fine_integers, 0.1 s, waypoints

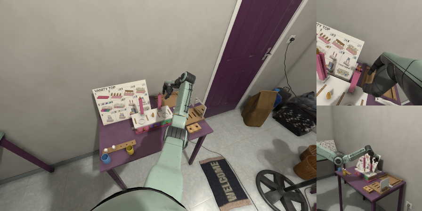R 739 -364 238, 11 26 -96, 99 -13 8, 18, tips 19 31 148, 20 82 150, 8 52 89, -13 48 80. Base. Head -23 43. Camera 106 -33 805, 67 -29 -69, -40 -92 0
73896,-36402,23812,-22346,-19914,-3952,1771,1929,3050,14812,2019,8233,15009,764,5228,8852,-1332,4832,7964,0,0,0,-4090,7592

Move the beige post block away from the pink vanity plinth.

73945,-37295,24812,-22411,-19775,-3971,1827,1950,3007,14814,1980,8143,14996,813,5211,8997,-1338,4928,7879,-75,1,0,-4090,7750
